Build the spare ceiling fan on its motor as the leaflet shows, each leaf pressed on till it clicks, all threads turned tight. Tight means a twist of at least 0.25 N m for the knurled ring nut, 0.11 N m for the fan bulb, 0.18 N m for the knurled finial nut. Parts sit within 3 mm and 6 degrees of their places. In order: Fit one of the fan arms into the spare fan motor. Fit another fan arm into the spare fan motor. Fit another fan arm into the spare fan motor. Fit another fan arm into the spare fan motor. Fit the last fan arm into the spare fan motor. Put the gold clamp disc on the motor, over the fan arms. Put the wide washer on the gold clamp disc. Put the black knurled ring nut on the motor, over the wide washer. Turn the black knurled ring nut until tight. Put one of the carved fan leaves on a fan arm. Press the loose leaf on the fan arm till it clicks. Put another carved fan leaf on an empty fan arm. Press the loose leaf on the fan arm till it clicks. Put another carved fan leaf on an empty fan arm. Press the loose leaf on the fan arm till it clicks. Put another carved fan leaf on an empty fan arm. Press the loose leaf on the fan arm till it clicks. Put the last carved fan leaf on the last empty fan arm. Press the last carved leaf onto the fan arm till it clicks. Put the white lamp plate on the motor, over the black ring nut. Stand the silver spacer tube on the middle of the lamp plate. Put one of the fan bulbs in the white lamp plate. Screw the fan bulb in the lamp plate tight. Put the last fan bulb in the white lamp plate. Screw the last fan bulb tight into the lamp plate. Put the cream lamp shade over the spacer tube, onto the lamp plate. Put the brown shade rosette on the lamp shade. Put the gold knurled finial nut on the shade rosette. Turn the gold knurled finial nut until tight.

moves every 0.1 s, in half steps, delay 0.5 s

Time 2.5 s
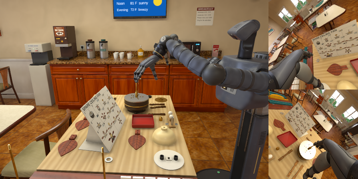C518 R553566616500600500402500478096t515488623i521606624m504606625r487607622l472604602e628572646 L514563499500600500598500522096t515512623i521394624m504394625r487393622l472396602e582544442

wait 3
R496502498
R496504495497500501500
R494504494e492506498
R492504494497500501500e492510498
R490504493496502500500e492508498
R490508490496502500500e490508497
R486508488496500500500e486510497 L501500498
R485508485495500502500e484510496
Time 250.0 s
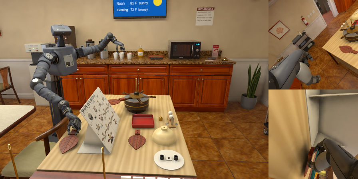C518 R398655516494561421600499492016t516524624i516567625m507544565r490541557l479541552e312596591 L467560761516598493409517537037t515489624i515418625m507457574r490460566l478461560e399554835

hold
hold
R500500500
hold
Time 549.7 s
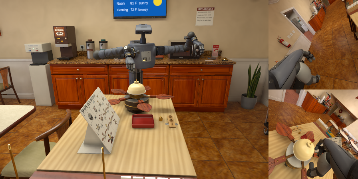C518 R492589645502600492522492403029t516516607i516577607m506543575r490540566l478539560e412558703 L662560718508598485456517588054t514488624i524419625m506419625r490460566l479461560e661557816

R503500499 L502500501 B501502477
L502500501 B501502485
R503500499 L504500502 B502502493
hold
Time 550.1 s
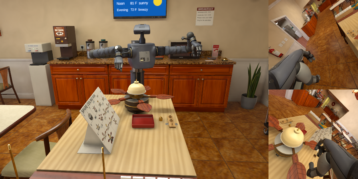C518 R469589652501600492506492401029t516516607i516577607m506543575r490540566l478539560e399558722 L648560696506598483470518594054t514488624i524419625m506419625r490460566l479461560e663557793

L502500501
hold
hold
R489520483500502500500 B500500500
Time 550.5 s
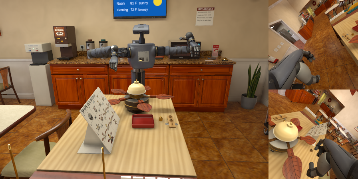C518 R459588656500600492498492400029t516516607i516577607m506543575r490540566l478539560e394558731 L641560688504598483477518596054t514488624i524419625m506419625r490460566l479461560e662557783

R478544461502506501500
R468564440503508499500
R462578430503508499500
R458584426503510499500
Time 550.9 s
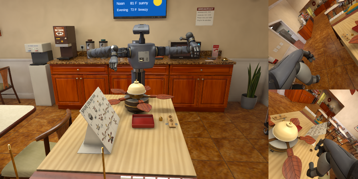C518 R459588656500600492498492400029t516516607i516577607m506543575r490540566l478539560e394558731 L641560687504598483478518596054t514488624i524419625m506419625r490460566l479461560e662557783

R458584426502510501500
R458582426500510500500
R459582424500510500500
R459584424503510499500e528508452
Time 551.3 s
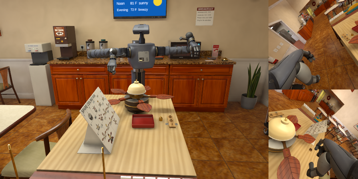C518 R455597649500600493494493400029t516516607i516577607m506543575r490540566l478539560e395559729 L641560687504598483478518596054t514488624i524419625m506419625r490460566l479461560e662557783

R458584426503510499500e534510448
R459580424500510500500e541520445
R459582424500510500500e547532446
R458584426502512501500e557540440
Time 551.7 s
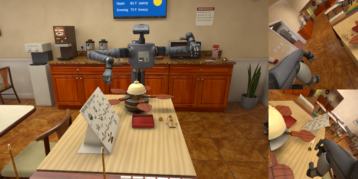C518 R446615632500600496487496401029t516516607i516577607m506543575r490540566l478539560e398561722 L641560687504598483478518596054t514488624i524419625m506419625r490460566l479461560e662557783

R459582428502510501500e566542440
R467564439500508500500e561538453
R478544456498506499500
R489524478
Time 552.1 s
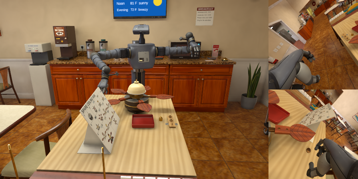C518 R437633616500600498480498402029t516516607i516577607m506543575r490540566l478539560e406564711 L641560687504598483478518596054t514488624i524419625m506419625r490460566l479461560e662558782

hold
hold
hold
R499514497
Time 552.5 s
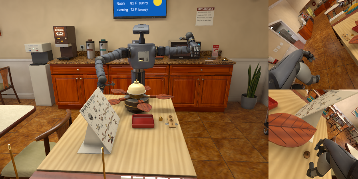C518 R428650601500600501473501404029t516516607i516577607m506543575r490540566l478539560e419573699 L641560687504598483478518596054t514488624i524419625m506419625r490460566l479461560e662557782

R500530496
R503542495
R503548495500502500500
R502542496
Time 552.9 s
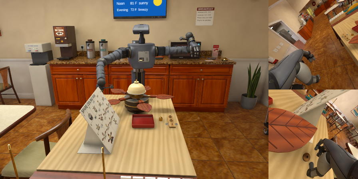C518 R427653599500600500472500404029t516516607i516577607m506543575r490540566l478539560e423575696 L641560687504598483478518596054t514488624i524419625m506419625r490460566l479461560e662557783

R500530500
R500514500
hold
hold
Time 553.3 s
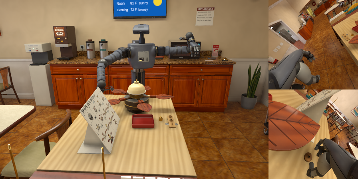C518 R427658598500600500472500404029t516516607i516577607m506543575r490540566l478539560e426579695 L641560687504598483478518596054t514488624i524419625m506419625r490460566l479461560e662557783

R500500500
hold
R500502500
hold
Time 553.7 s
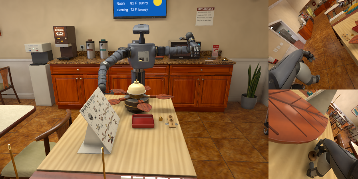C518 R427665597500600500471500404029t516516607i516577607m506543575r490540566l478539560e430584694 L641560687504598483478518596054t514488624i524419625m506419625r490460566l479461560e662557783

R500504500
R500506500
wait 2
Rt501504500i501496501
Rt501505500
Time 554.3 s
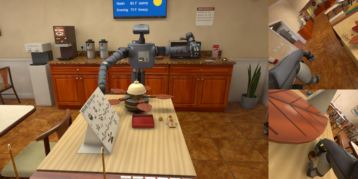C518 R427665597500600500471500404029t516516607i516577607m506543575r490540566l478539560e430584694 L641560687504598483478518596054t514488624i524419625m506419625r490460566l479461560e662557783

Ri501495500
Rt500503500i500495500
Rt500502500i500495500
Rt500502500i500495501
Ri500495501
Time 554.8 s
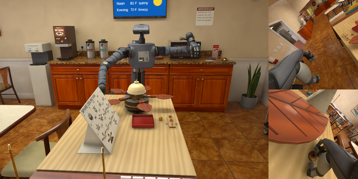C518 R427665597500600500471500404026t516518607i516575608m506543575r490540566l478539560e430584694 L641560687504598483478518596054t514488624i524419625m506419625r490460566l479461560e662557783

Rt500499500i500499500
Rt500502499i500498499m500500499r500500499l501500499
Rt501505498i501496498m500500497r500500497l501500497
Rt501506498i501495498
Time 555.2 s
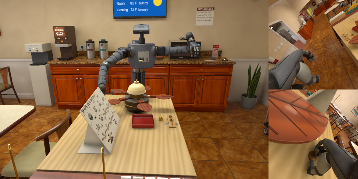C518 R427665597500600499471500404020t516522607i517570607m506543575r490540566l478539560e430584694 L641560687504598483478518596054t514488624i524419625m506419625r490460566l479461560e662557783

Rm500500497r500500497l501500497
Rt500506498i501493498m500500497r500500497
Rm500500497r500500497l500500498
Rm500500497r500500497l500500498
R499498502
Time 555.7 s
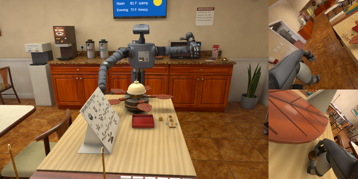C518 R427665597500600499471500404018t517523606i517568607m506543572r490540564l479539558e430584694 L641560687504598483478518596054t514488624i524419625m506419625r490460566l479461560e662557783

R499474502500498500500m500500497r500501497l500501498
R500442500500496500500
R500408500500490500500t499505498m500500497l500501498
R500388500500484500500r499501498
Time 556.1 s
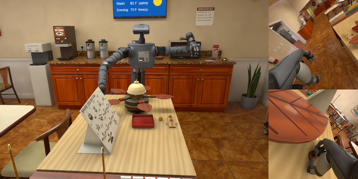C518 R427665597500600499471500404017t518524606i517569607m506543569r490540561l479539555e430584694 L641560687504598483478518596054t514488624i524419625m506419625r490460566l479461560e662557783

R499382502500482500500
R502382501501482498500m500501499r500501499l500501499e468446517
R504382500503484499500
R508382502502482501500m500501499r500502499
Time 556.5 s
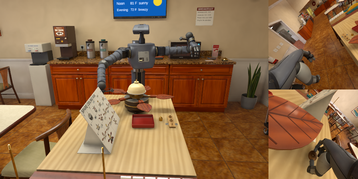C518 R427657597500600500474500404017t518524606i517569608m506544565r490541558l479540553e426580695 L641560687504598483478518596054t514488624i524419625m506419625r490460566l479461560e662557783

R517384507500482500500
R528388508500482500500
R543396514501482498500e496462503
R562406520501482498500e497464505
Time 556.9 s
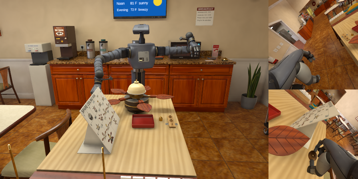C518 R427632597500600499486499401017t517524607i517569608m506544563r490542556l478541551e418569699 L641560687504598483478518596054t514488624i524419625m506419625r490460566l479461560e662557783

R582430525500484500500e499474502
R598456532500484500500e503480499
R606480534500482500500t499506498i501492497
R611494534503482499500
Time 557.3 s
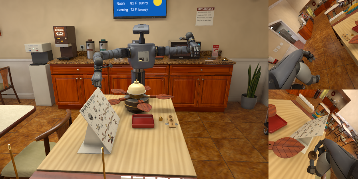C518 R432607599500600500500500400018t517524607i517569608m506545563r490543556l478542551e415561701 L641560687504598483478518596054t514488624i524419625m506419625r490460566l479461560e662557782

R612498532503482499500
R611500534500482500500
R612502537500482500500e523492483
R612500537501482498500
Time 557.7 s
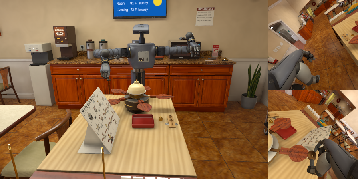C518 R451594605500600499513499401017t517524606i517568608m506545563r490543556l478542551e414554702 L641560687504598483478518596054t514488624i524419625m506419625r490460566l479461560e662557783

R612498537501482498500
R606502534500484500500
R583506526500488500500
R554510518501492498500e524496485
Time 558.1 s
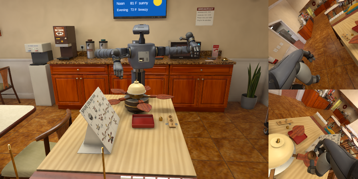C518 R475594612500600500526500403017t517524607i517568608m506545563r490543556l478542551e418554699 L641560687504598483478518596054t514488624i524419625m506419625r490460566l479461560e662558782

R525506509
R505500503500498500500
hold
R500500500
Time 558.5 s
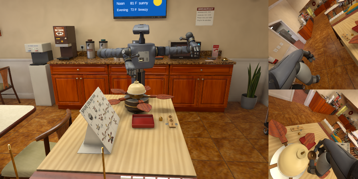C518 R498594620500600500538500407017t517524607i517568608m506545563r490543556l478542551e425553694 L641560687504598483478518596054t514488624i524419625m506419625r490460566l479461560e662558782

hold
R499508497504500502500
R497516494510500503500
R498514495 L500500500
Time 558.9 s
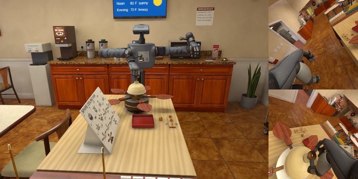C518 R503595621500600500540500408017t517524607i517568608m506545563r490543556l478542551e428552692 L641560687504598483478518596054t514488624i524419625m506419625r490460566l479461560e662558782

R499504497502500501500
hold
hold
hold
R500500500503500504500
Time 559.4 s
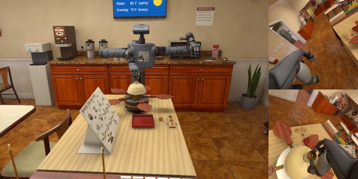C518 R503597621499600504540504408017t517524607i517568608m506545563r490543556l478542551e430553691 L641560687504598483478518596054t514488624i524419625m506419625r490460566l479461560e662558782

R502500501503500506500
R502504501
R502508501
R499512502
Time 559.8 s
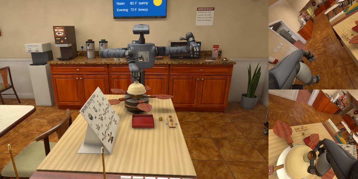C518 R503598621498600504540505409017t517524607i517568608m506545563r490543556l478542551e430553691 L641560687504598483478518596054t514488624i524419625m506419625r490460566l479461560e662558782

R500512500
R500506500
hold
hold
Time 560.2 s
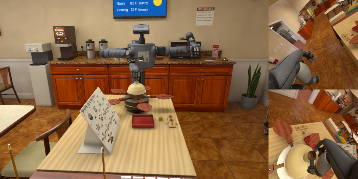C518 R503598621495600506540507409017t516524607i517568608m506545563r490543556l478542551e432552690 L641560687504598483478518596054t514488624i524419625m506419625r490460566l479461560e662558782

hold
R500502500
R500506500
R498510499
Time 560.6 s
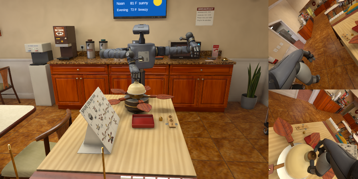C518 R503600621496600506540507409017t516524607i517568608m506545563r490543556l478542551e431553690 L641560687504598483478518596054t514488624i524419625m506419625r490460566l479461560e662558782

R498510499
R498510499
R500510500
R500510500
R500498500
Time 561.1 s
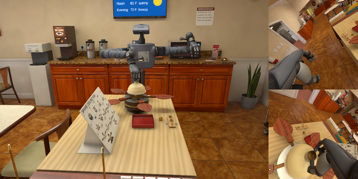C518 R503601621496600506540507409017t516524607i517568608m506545563r490543556l478542551e431554690 L641560687504598483478518596054t514488624i524419625m506419625r490460566l479461560e662558782

R500498500
hold
hold
hold
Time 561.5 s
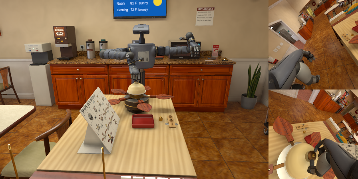C518 R503603621496600506540507409017t516524607i517568608m506545563r490543556l478542551e431555690 L641560687504598483478518596054t514488624i524419625m506419625r490460566l479461560e662558782

hold
R500498500t500504498i501495498 L518520505502492501500t501494500i500505500m500505500
Rt500501500i500499500 L539544512504482502500
R500496500t500499500i500501500 L559566518506474501500t500495500i500505500m500505500
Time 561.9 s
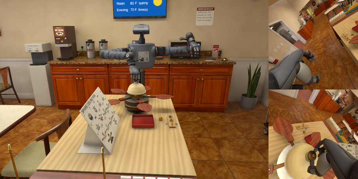C518 R503603621495600506540507409017t516524607i517568608m506545563r490543556l478542551e431555690 L641560687504598483478518596054t514488624i524419625m506419625r490460566l479461560e662558782

R500492500t500497500i500503500 L570578522506470501500t500493500i500503500l500500499
R497470501t499496500i499504500 L575584522505466503500t500499500i500501500
R490444506t499493500i499509500m500499504r500499502l500499501 L572580522505468503500t500494499i500504499m500504499
R466426521495504497500m500499506r500498506l501498506 L558564519505474503500t500502500i500499500m500500501
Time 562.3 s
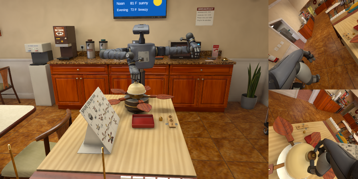C518 R503603621496600506540507409017t517524607i517568608m506545563r490543556l478542551e431555690 L644563688504599484474517595049t515485624i524422625m506422625r490460566l479461560e662558783

R439420538489508494500m500500506r500499504l500499504 L543546514504480502500i500499500
R418422547488510493500m500500506r500497504l500499503 L520522509m500498501
R412428550488510493500m500500505r500498504l500500502e421486567 L504506505
R412432550488512493500
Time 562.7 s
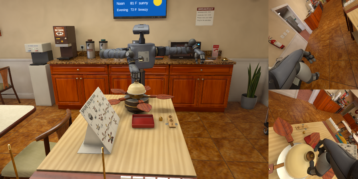C518 R502598621496600506540507409023t516521607i517572608m506545563r490543556l478541551e431554690 L659580692505599490452512587040t515480624i523425625m506425625r490460566l479461559e662560793

R414434551489512494500i500499500m500500502l501500502 Ll500500501
R414436551488510496500r500500502
R416438551488508496500r500501502l500500502
R430448542490508497500 L498498499
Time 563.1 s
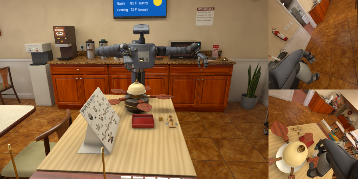C518 R489582629500600498535498406030t516516607i516578608m506544571r490540562l478539556e419550698 L667588695505600492442509581041t515481624i524425625m506425626r490460566l479461559e662561797

R448464529492506498500l500500501
R475482514
R494494503
hold
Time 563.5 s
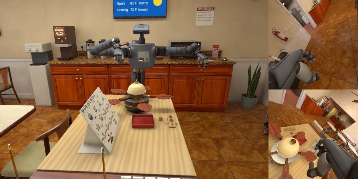C518 R470567639503599488527487404030t516516607i516577608m506544574r490539565l479539558e404550714 L667589695505600492442509581042t515481624i524425625m506425626r490460566l478461560e662561797

hold
hold
B500500495
B500500486
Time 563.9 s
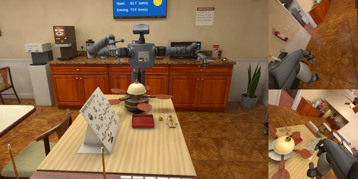C518 R461561645504598483523482404029t516516607i516577608m506544574r490540566l478539559e398552724 L666588695505600492442509581042t515482624i524425625m506425626r490460566l478461560e662561797

B500500475
R496502500 L496500498 B500500465
B500500456
B500500448
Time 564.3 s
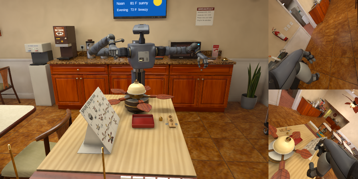C518 R461561645504598483523483404029t516516607i516577608m506544574r490540566l478539559e398552724 L666588695505600492442509581042t515482624i524425625m506425626r490460566l478461560e662561797

R499500502 L498498499 B500500440
B500500434
R497498501500502500500 B500500429
B500500425
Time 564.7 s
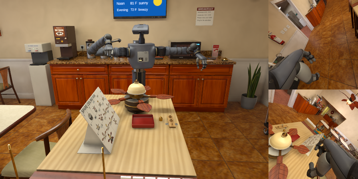C518 R449561650503598483515483403029t516516607i516577608m506544574r490540566l478539559e394552732 L658589683505600492449509586042t515482624i524425625m506425626r490460566l478461560e662561787

R499500502 L498500499 B500500421
B500500419
B500500419
B500500421
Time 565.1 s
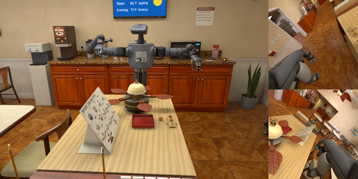C518 R424561666499599483497483402029t516516607i516577608m506544574r490540566l478539559e385552756 L635588659503600491466509594042t515482624i524425625m506425626r490460566l478461560e659561762

B500500423
B500500426
B500500431
B500500437
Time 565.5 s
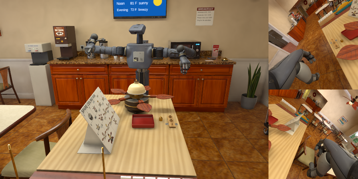C518 R397561693495598483473483405029t516516607i516577608m506544574r490540566l478539559e380552788 L600589636501600491489509599042t515482624i524425625m506425626r490460566l478461560e648561731

L502500501 B500500444
B500500453
R501498498 L504500500 B500500462
B500500471
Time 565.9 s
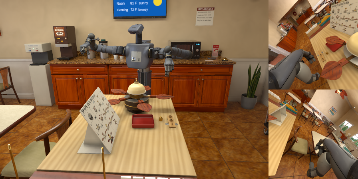C518 R377561724492598485452483414029t516516607i516577608m506544574r490540566l478539559e383552821 L562589622499600491512509599042t515482624i524425625m506425626r490460566l478461560e630561703

B500500480
R502500496 L502500501 B500500490
R502500496500498500500 L504500500
hold
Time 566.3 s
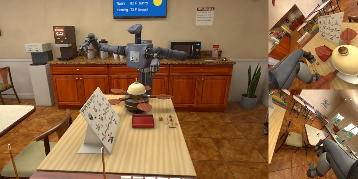C518 R368561748489598486439483423029t516516607i516577608m506544574r490540566l478539559e390552845 L534588618498600491528509596042t515482624i524425625m506425626r490460566l478461560e613561685

hold
hold
hold
L508522481500496500500
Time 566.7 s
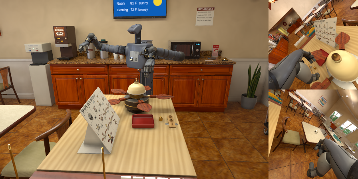C518 R366561755489598487435483426029t516516607i516577608m506544574r490540566l478539559e394552853 L526588618497600491533509594042t515482624i524425625m506425626r490460566l478461560e606561680

L517546459503490499500
L526568439503486499500
L530582427503484499500
L532588424503482499500
L533588425503482499500
